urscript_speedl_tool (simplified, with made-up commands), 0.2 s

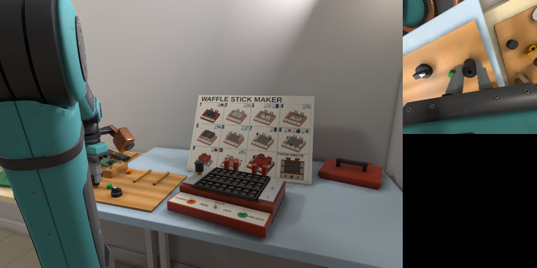R -361 332 772, 0 100 0, -86 0 51, 24. Camera 368, -1 24 97, 100 2 0

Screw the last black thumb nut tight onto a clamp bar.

speedl(in_tool([-0.002, -0.004, -0.050, -0.01, 0.00, -0.07]), a=5)
rq_move(255)
